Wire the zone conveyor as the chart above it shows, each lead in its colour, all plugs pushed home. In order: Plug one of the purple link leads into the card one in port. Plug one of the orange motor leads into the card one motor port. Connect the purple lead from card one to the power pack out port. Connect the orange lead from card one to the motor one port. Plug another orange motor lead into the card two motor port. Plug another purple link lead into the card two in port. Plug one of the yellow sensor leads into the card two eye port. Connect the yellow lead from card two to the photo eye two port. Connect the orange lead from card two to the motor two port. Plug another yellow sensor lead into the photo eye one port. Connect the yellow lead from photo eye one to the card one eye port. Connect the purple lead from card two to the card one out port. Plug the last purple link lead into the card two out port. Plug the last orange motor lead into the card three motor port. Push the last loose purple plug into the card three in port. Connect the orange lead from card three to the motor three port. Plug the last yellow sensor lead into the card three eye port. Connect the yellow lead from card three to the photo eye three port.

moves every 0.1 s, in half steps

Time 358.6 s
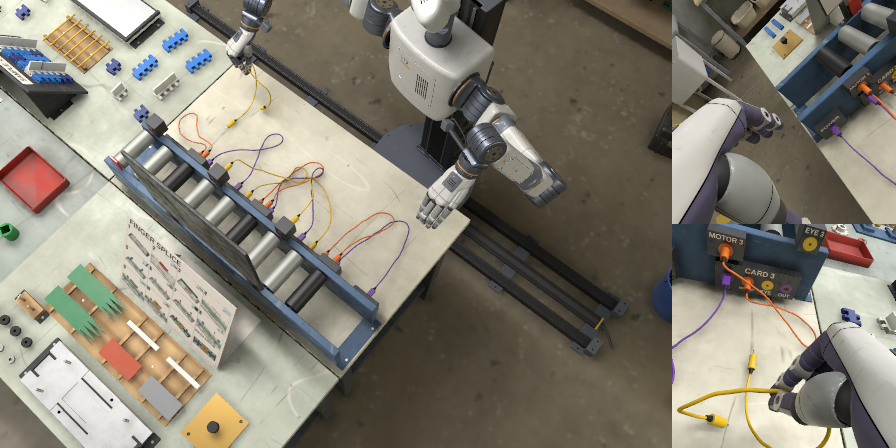C567 R410928562515595472412500453000t514543625i518552626m507545562r490543556l478542551e461907660 L547867416500600500576500565096t515512623i521394624m504394625r487393622l472396602e618882434

R509556541506502503500
R505556541506504503500e537518525
R501556540506504501500e531516522
R499556538506504503500e530516518
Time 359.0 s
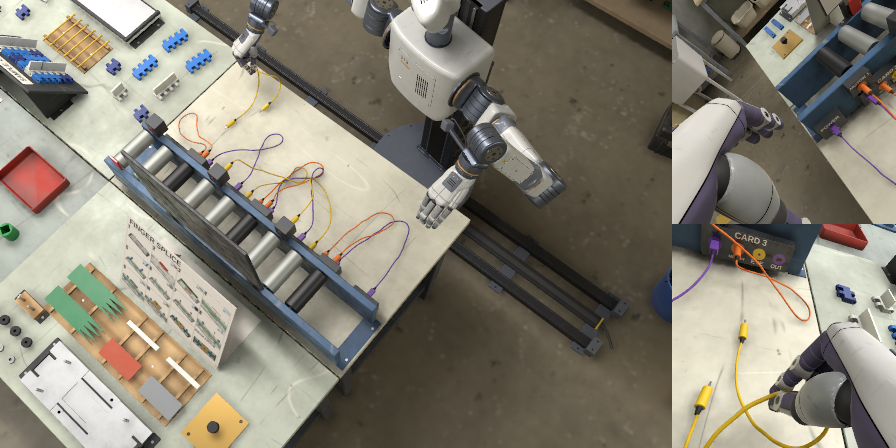C567 R411941572512596476411500455000t514543625i518552626m507545562r490543556l478542551e468911666 L547867416500600500576500565096t515512623i521394624m504394625r487393622l472396602e617882434

R497556536506504503500e530510520
R497554536506504503500
R499556536506506503500
R497554536506506503500
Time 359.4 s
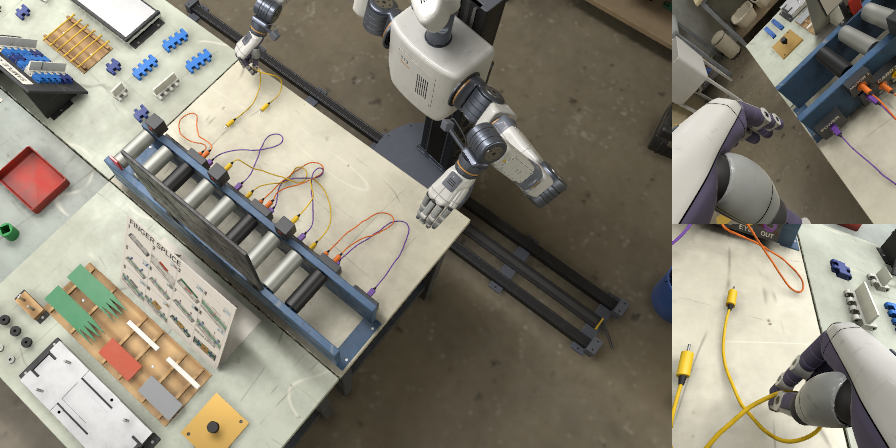C567 R411954580510597479409500458000t514543625i518552626m507545562r490543556l478542551e474912669 L547867416500600500576500565096t515512623i521394624m504394625r487393622l472396602e618882434

R498550534504504503500
R498544530504504503500
R499534524
R498524516502502500500
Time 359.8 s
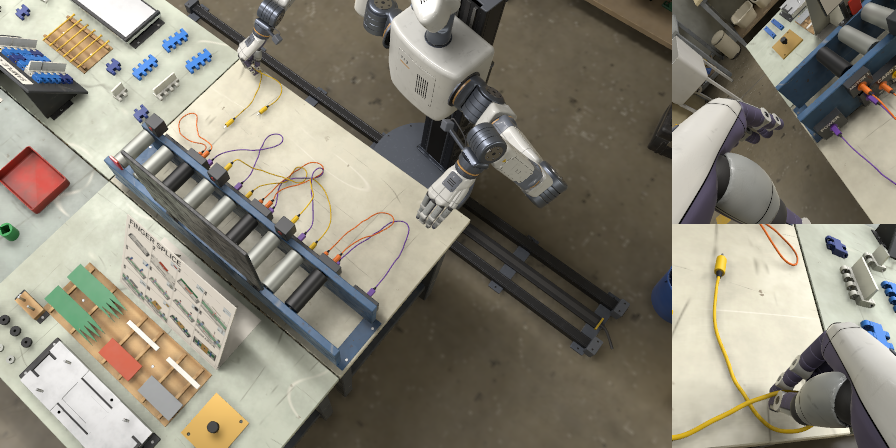C567 R410963586508598481408500461000t514543625i518552626m507545562r490543556l478542551e479912672 L547867416500600500576500565096t515512623i521394624m504394625r487393622l472396602e618882434

R499514510502502500500
R499508504
hold
hold
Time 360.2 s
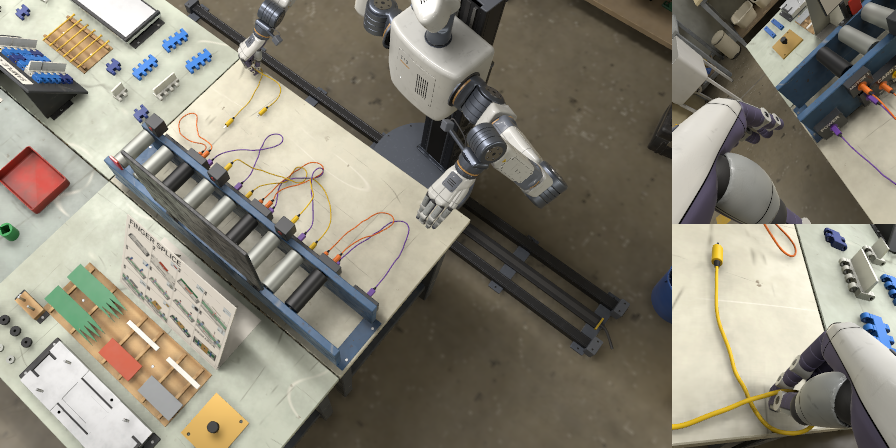C567 R410965588508598482408500462000t514543625i518552626m507545562r490543556l478542551e479912672 L547867416500600500576500565096t515512623i521394624m504394625r487393622l472396602e618882434

hold
Rt502511496i501490496m500500501r500500501l500500501
Rt501493500i498507500m500499505r500499502l501498504
Rt501475501i497521501m500501507r500499505l501498506
Rt501472500i497531500m500499509r500498505l501498506
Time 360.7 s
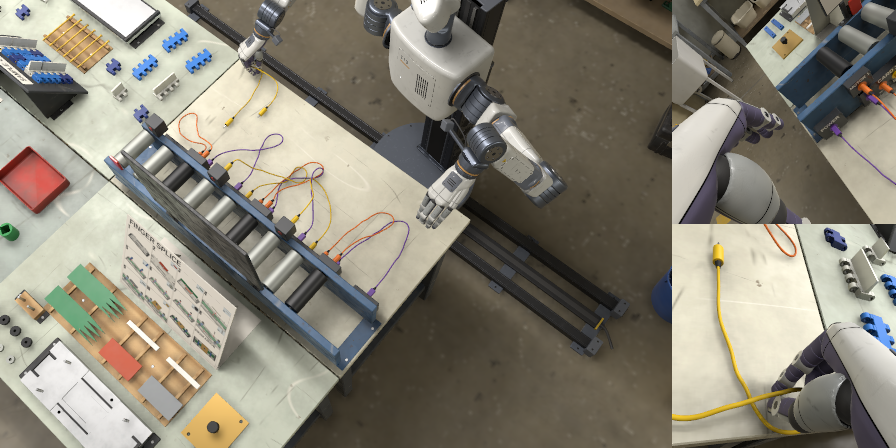C567 R410965588508598482408500461000t514540625i517555626m507544566r490543558l478541553e479912672 L547867416500600500576500565096t515512623i521394624m504394625r487393622l472396602e618882434

Rt500474499i499525499m500498505l500499504
Rm499499504r500500502l500499503
Rr500500502l500500502
Rr500500502
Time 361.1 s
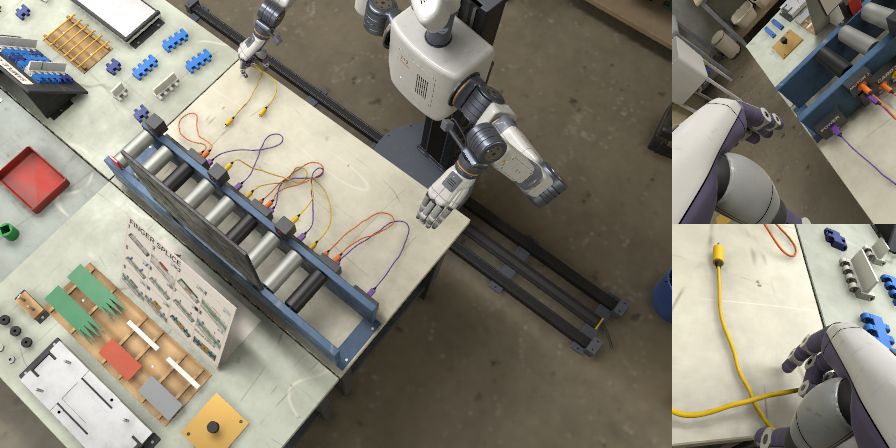C567 R410965588508598482408500461038t515511625i515584625m506543573r490541562l478539559e479912672 L547867416500600500576500565096t515512623i521394624m504394625r487393622l472396602e618882434

Rm500500501r500500502
Rr500500502
R500498500
R500494500r500499501
R500492500
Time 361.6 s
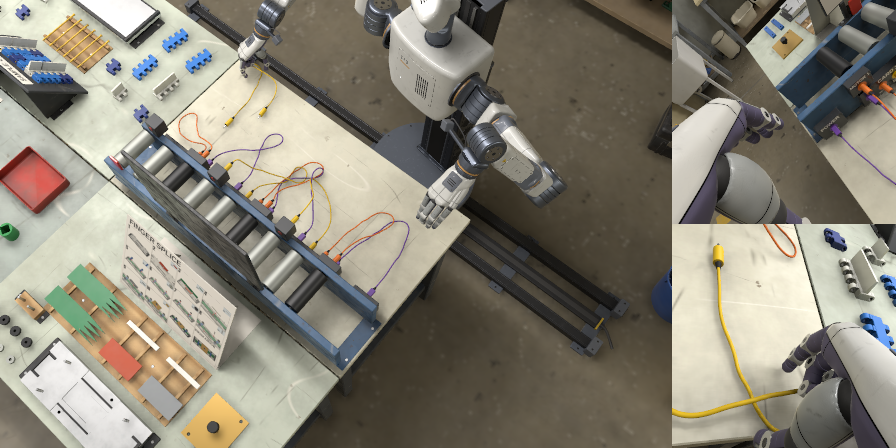C567 R410965588508598482408500461040t515509625i515584625m506544574r490541565l478539560e479912672 L547867416500600500576500565096t515512623i521394624m504394625r487393622l472396602e618882434

R500492500
R500492500
R500492500
R500492500
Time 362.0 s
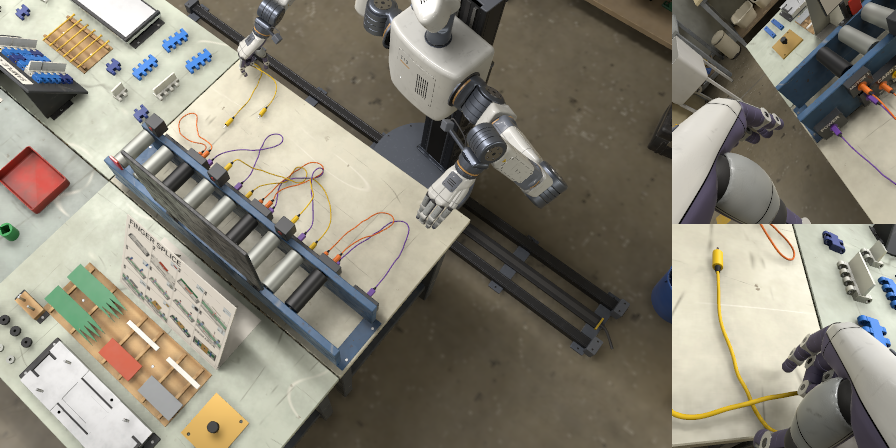C567 R410963588508598482408500461040t515509625i515584625m506544574r490540566l478539560e479912672 L547867416500600500576500565096t515512623i521394624m504394625r487393622l472396602e618882434

R500492500e498508498
R500492500
R500492500
R500490500
